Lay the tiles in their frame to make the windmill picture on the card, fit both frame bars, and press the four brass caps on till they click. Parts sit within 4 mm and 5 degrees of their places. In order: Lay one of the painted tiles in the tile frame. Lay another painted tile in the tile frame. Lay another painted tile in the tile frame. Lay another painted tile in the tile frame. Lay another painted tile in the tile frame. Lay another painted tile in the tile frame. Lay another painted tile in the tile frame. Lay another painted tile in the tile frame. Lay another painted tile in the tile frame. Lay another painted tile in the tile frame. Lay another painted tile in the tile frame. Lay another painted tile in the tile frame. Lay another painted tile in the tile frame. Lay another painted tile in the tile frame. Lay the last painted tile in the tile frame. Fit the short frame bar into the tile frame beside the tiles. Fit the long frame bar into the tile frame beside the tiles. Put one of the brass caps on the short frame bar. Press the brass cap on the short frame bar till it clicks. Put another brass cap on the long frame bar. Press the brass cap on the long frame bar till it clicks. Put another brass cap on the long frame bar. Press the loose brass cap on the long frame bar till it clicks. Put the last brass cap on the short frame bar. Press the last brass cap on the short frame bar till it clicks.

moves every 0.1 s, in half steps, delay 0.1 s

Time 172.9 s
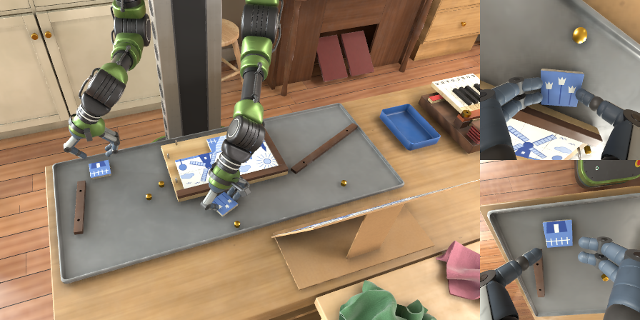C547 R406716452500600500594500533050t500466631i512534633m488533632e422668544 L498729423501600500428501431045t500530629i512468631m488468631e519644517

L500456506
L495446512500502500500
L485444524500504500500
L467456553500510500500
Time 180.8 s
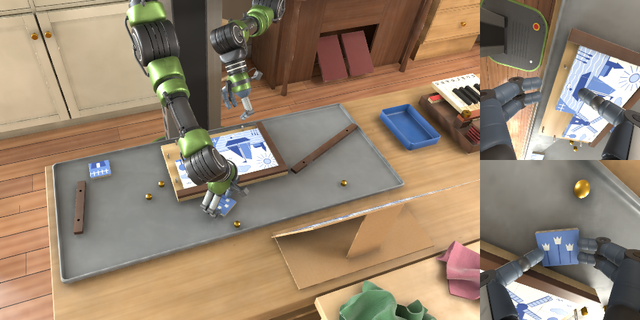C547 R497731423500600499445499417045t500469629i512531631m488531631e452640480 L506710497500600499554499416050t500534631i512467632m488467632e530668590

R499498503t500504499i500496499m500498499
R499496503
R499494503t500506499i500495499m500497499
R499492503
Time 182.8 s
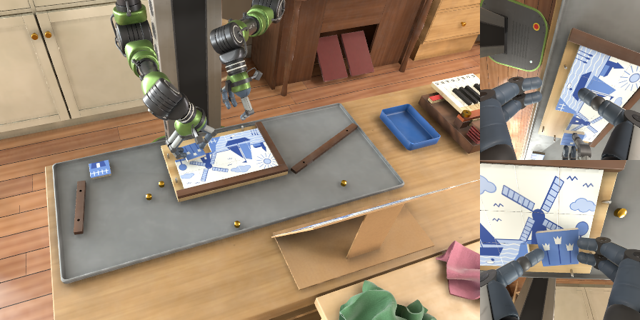C547 R471717465501600499409500459045t500469629i512531631m488531631e423668538 L506710497500600499554500416050t500534631i512467632m488467632e530668590

R474494544500516500500
hold
R496498508
hold
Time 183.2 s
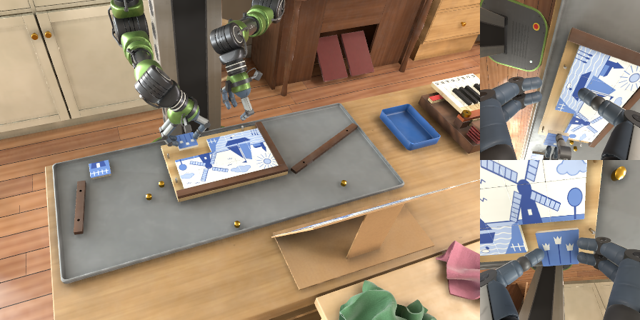C547 R468716470501600499406500465045t500469629i512531631m488531631e420668545 L506710497500600500554500416050t500534631i512467632m488467632e530668590

R499500503501500502500
hold
hold
R501520502500502500500
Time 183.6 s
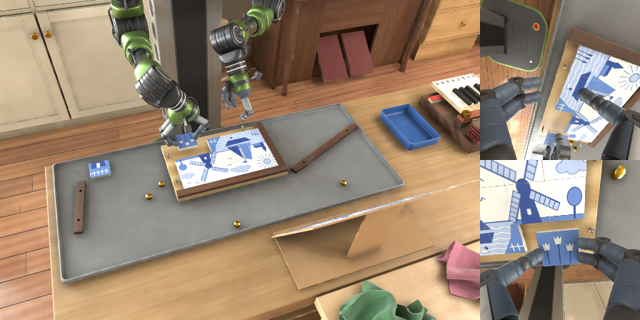C547 R468716471500600500406500465045t500469629i512531631m488531631e420668545 L506710497500600500554500416050t500534631i512467632m488467632e530668590

R500542500497502499500
R500548500
R500540500
R502528499
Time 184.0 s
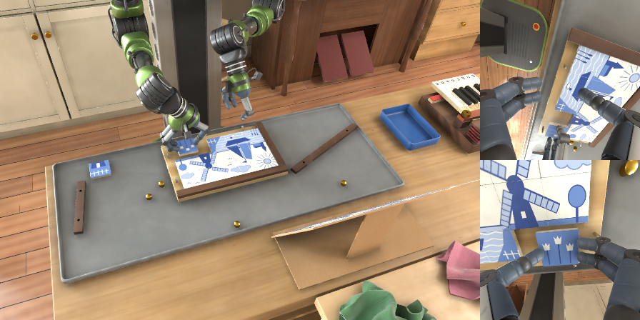C547 R468724470500600499406500466045t500469629i512531631m488531631e420668546 L506710497500600500554500416050t500534631i512467632m488467632e530668590

R503518497
R501508497
Rt500509497i500492498m500494499
R500498500499500504500t500503499i500497499m500498499
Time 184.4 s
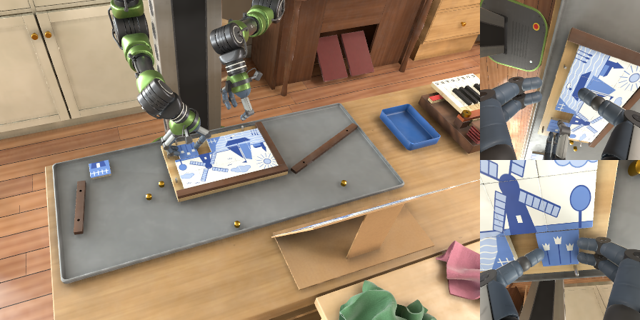C547 R468726470500600499406500466045t500469629i512531631m488531631e420668545 L506710497500600500554500416050t500534631i512467632m488467632e530668590

R503494503495500512500t500499500i500501500m500501500
R508490506488500535500t500498501i500502502m500502502
R513486506483500552500
R510490505484500543500m500501501
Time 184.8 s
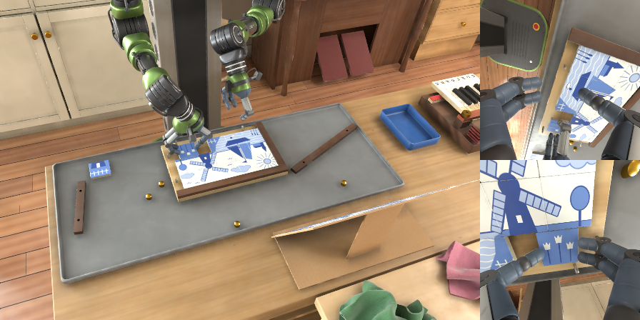C547 R469725470483598494408481466048t500468629i512533632m488533632e421668543 L506710497500600500554499416050t500534631i512467632m488467632e530668590

R505494503491500524500t500498501
R493500498t500498501
R484500495
R477500493i500500499
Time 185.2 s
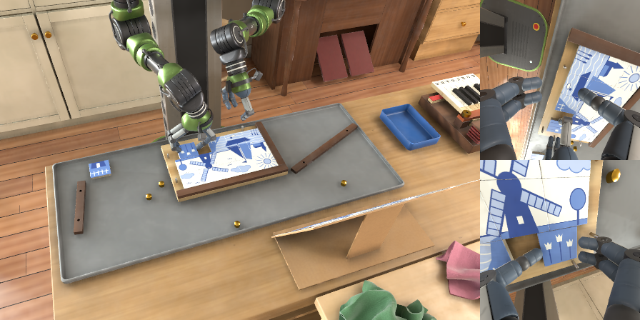C547 R468725469472596490410470467050t500466631i512533633m488533632e421668542 L506710497500600499554500416050t500534631i512467632m488467632e530668590

R477498493
R479498492
R484500495
R489500497
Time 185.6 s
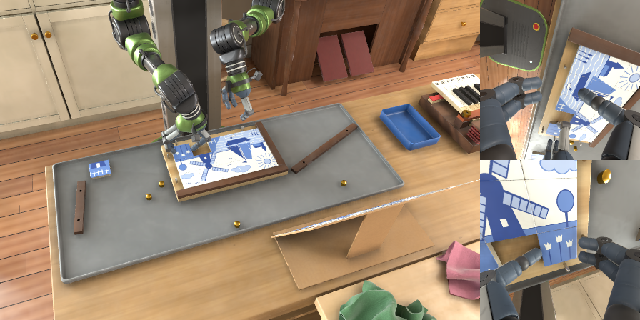C547 R464724468473596490410471467050t500466631i512533632m488533632e421668543 L506710497500600500554500416050t500534631i512467632m488467632e530668590

R494498500
R499490503
R503482503
R504472505
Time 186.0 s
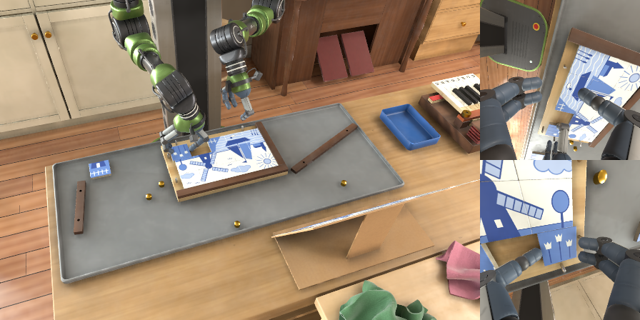C547 R464723468472596490410471467050t500466631i512533632m488533632e421668543 L506710497500600499554500416050t500534631i512467632m488467632e530668590

R504464505
R504466505
R503472503
hold
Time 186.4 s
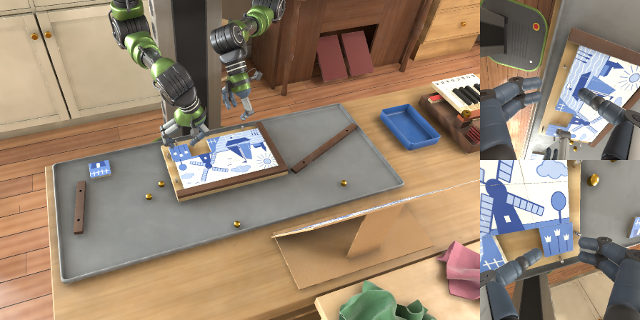C547 R465718468472596490410471467050t500466631i512533632m488533632e421668543 L506710497500600500554500416050t500534631i512467632m488467632e530668590

R501492502
hold
hold
hold
R496494501494496496500
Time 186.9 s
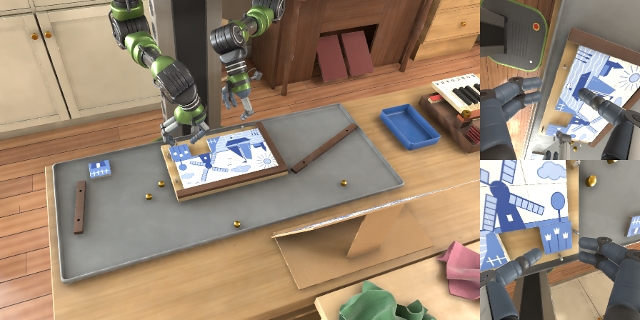C547 R465717468472596490410471467050t500466631i512533632m488533632e421668542 L506710497500600499554500416050t500534631i512467632m488467632e530668590

R490490501489488491500
R477486499486470490500
R465482495485450492500
R449480491483428499500
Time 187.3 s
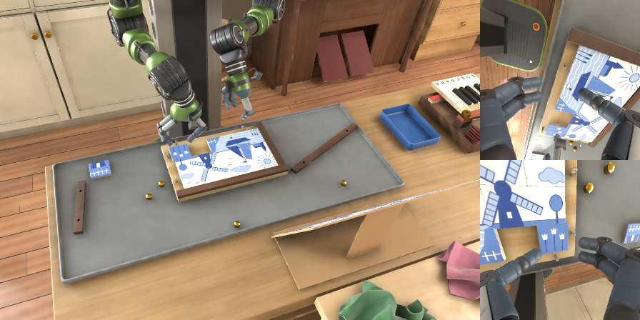C547 R461715468480596479415472455050t500466631i512533632m488533632e418668548 L506710497500600499554500416050t500534631i512467632m488467632e530668590

R437480489478412505500
R432482486478404516500
R432484486478404524500
R432484486476406535500 L493500498500502500500
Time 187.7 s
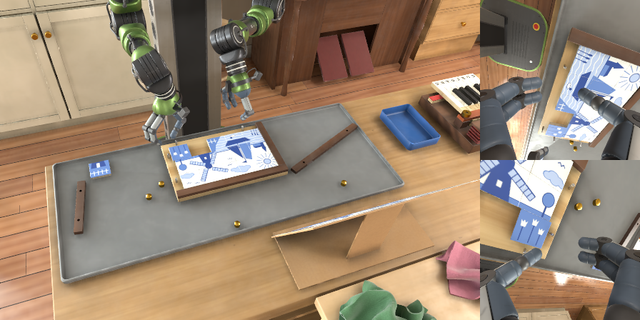C547 R450711464492590458453459421050t500466631i512533632m488533632e417667554 L506710497500600500554500416050t500534631i512467632m488467632e530668590

R431486487474406542500 L485502492500504500500
R431488487479408551500 L460508475500510500500
R432492484489410558500 L435514456500516500500
R433496482501412563500 L405518434500522500500
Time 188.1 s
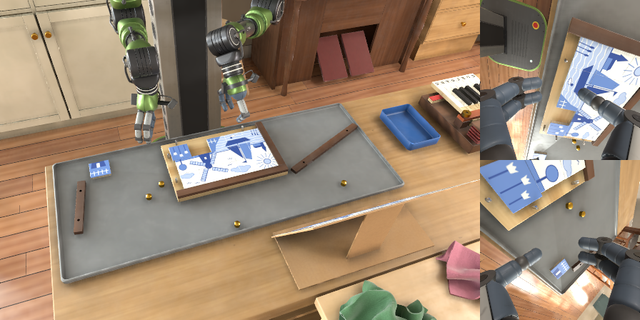C547 R438709462496582443515445418050t500466631i512533632m488533632e416666560 L500711493500600500549500413050t500534631i512467632m488467632e528668585

R433502480512410563500 L389522422500524500500
R432508478526408561500 L391522424500522500500
R430512479538406559500 L406518436500516500500
R432514478544404553500 L435512456501510502500
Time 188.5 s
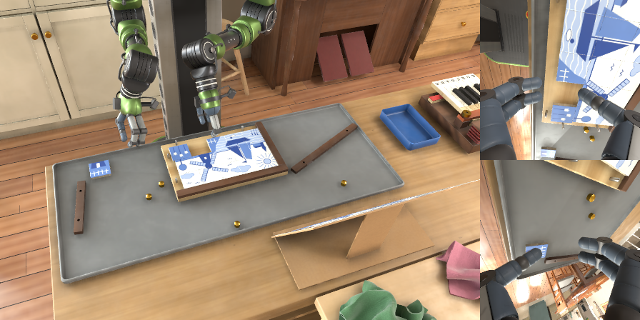C547 R427710458496587450568466435050t500466631i512533632m488533632e417666558 L483715481501600500538500408050t500534631i512467632m488467632e521668572

R432514478548400545500 L463506476499506503500
R432516478550396532500 L485502492
R432518478554396523500 L496500499
R437516480546406512500
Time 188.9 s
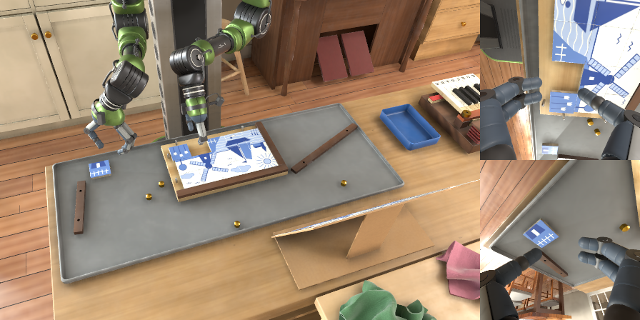C547 R415714455498597476599499485050t500466631i512533632m488533632e420668551 L476716476500600500535500406050t500534631i512467632m488467632e516667565

R448512481535420505500
R465510488523446501500
R480504492515468499500
R491502499
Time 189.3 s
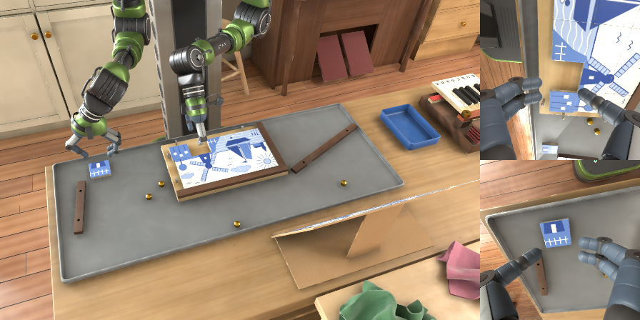C547 R406716453501600499595499531050t500466631i512533632m488533632e422668545 L476716476500600500535500406050t500534631i512467632m488467632e516667565

R498498501502494499500
hold
hold
hold
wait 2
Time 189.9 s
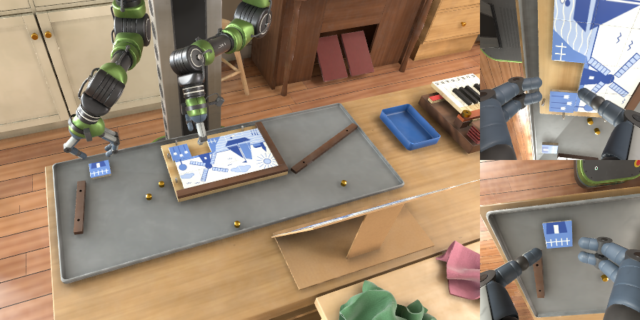C547 R406716452501600500594499534050t500466631i512533632m488533632e422668544 L476716476500600500535500406050t500534631i512467632m488467632e516667565

R503498501
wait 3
R501532502 L509496508
R501562502 L520492517500498500500
R501572504 L550486536500492500500
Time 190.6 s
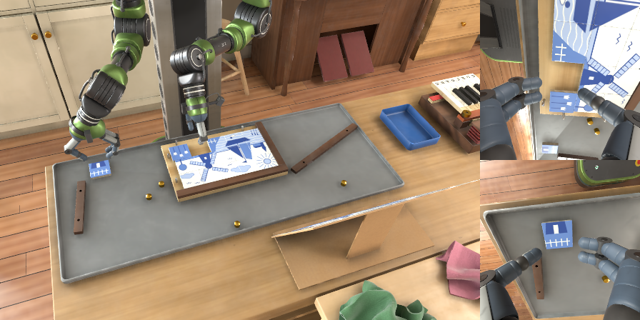C547 R406721452501600500594499533050t500466631i512533632m488533632e422668544 L477716477500600500535500406050t500534631i512467632m488467632e517667566

R501556504 L577478555500486500500
R501538504 L596474568500482500500
R501524502 L596472570500482500500
R501514502 L577478555502484499500
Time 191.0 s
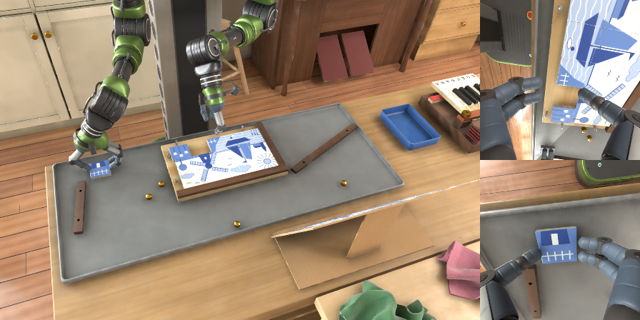C547 R406730452501600500594499533050t500466631i512533632m488533632e422668544 L492712487500600500544500410050t500534631i512467632m488467632e525668578

R500508500t500504499i500496499m500496499 L547486535
Rt500505499i500495499m500495499 L522494516501494497500
Ri500495499m500496499 L508498504499498498500
Rt500505500i500501500m500501500
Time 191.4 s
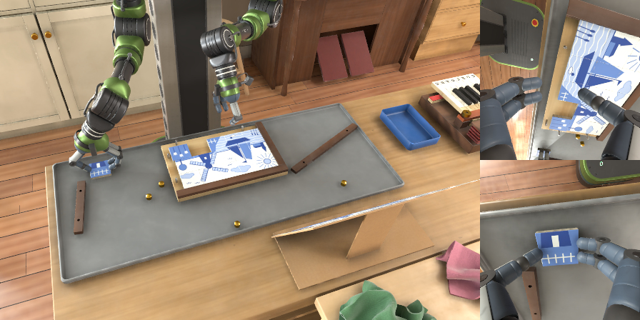C547 R406730452501600500594500533046t500468629i512531631m488531631e422668544 L499710491500600500548500412050t500534631i512467632m488467632e527668583

Rt500504498i500498499m500499499
Rt500504498m500498499
Rt500505498i500496498m500496498
Rt500506498i500495498m500495498
Rt500507498
R503502503i500494498
R503500503
Rt500509498m500494498
R501498504
R501496504t500510497i500492498m500493498
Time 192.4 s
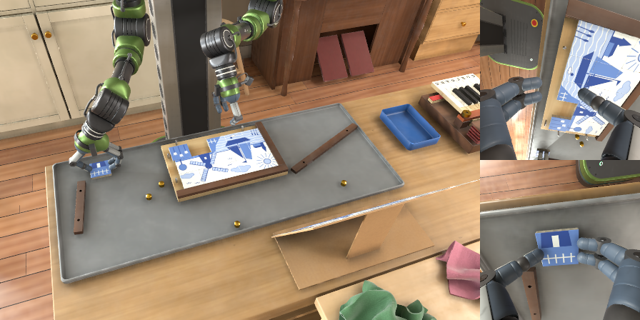C547 R406730452501600500594499533045t500469629i512531631m488531631e422668544 L499710491500600500548500412050t500534631i512467632m488467632e527668583

R501494502
R501492502t500511496m500492498
R500490500
R501488502
